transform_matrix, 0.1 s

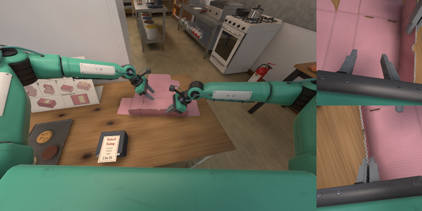R 500 -48 60, 1 57 -82, 100 -1 1, 3. L 606 50 85, 1 -59 -81, -100 1 -2, 52. Base. Camera 131 2 573, 62 1 -78, 2 -100 0
right matrix: -0.004 1.000 0.015 0.500 0.823 -0.005 0.568 -0.048 0.568 0.014 -0.823 0.060; gripper: 0.003
left matrix: -0.019 -1.000 0.006 0.606 -0.805 0.012 -0.593 0.050 0.593 -0.016 -0.805 0.085; gripper: 0.052
base: 0.000 0.000 0.000

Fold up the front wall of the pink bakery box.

right matrix: -0.001 1.000 0.000 0.497 0.823 0.000 0.569 -0.074 0.569 0.001 -0.823 0.055; gripper: 0.000
left matrix: -0.016 -1.000 0.009 0.586 -0.770 0.006 -0.638 0.070 0.638 -0.017 -0.770 0.111; gripper: 0.047
base: 0.000 0.000 0.001
